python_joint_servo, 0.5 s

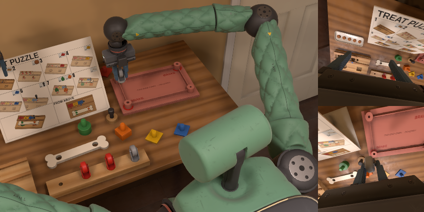R joints 113 24 -98 98 -69 88 -105, 733 42 178, -1 0 -100, -3 -100 0, 27. L joints 137 56 -123 87 114 -99 26, 778 492 307, 0 0 -100, 0 -100 0, 110. Torso joints 499. Camera -410 417 1231, 63 -29 -71, -43 -90 -1
right.servo_j([1.972, 0.417, -1.713, 1.717, -1.208, 1.541, -1.838])
right.gripper.move(0.027)
left.servo_j([2.397, 0.970, -2.147, 1.517, 1.992, -1.727, 0.450])
left.gripper.move(0.110)
torso.move(0.499)

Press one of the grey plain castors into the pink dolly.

right.servo_j([1.897, 0.386, -1.756, 1.505, -1.275, 1.529, -2.022])
right.gripper.move(0.001)
left.servo_j([2.398, 0.971, -2.147, 1.519, 1.992, -1.727, 0.451])
